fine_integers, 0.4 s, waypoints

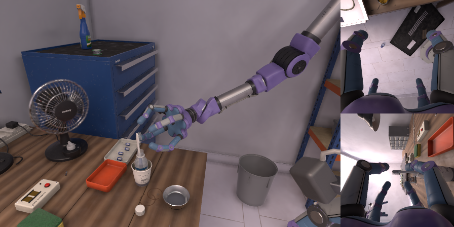R 779 -335 785, 94 34 -2, -24 65 -72, 67, tips 0 -44 179, 42 0 179, 0 42 179, -42 0 179. L 736 258 892, 0 0 -100, 0 -100 0, 195, tips 0 110 179, 110 0 179, 0 -110 179, -110 0 179. Camera 947 247 1132, -35 -84 -41, -93 38 2
77909,-33482,78549,-8678,13418,-3621,6654,0,-4389,17914,4236,21,17874,18,4225,17874,-4227,3,17902,73638,25818,89208,31408,0,1,19540,0,10979,17881,10987,-4,17877,-2,-10987,17877,-10987,2,17877

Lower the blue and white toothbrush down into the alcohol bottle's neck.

71561,-35652,81825,-8647,13376,-3624,7948,0,-4948,17905,4977,21,17877,17,4962,17878,-4986,2,17908,73645,25822,89221,31416,7,9,19540,0,10979,17881,10987,-4,17877,-2,-10987,17877,-10987,2,17877
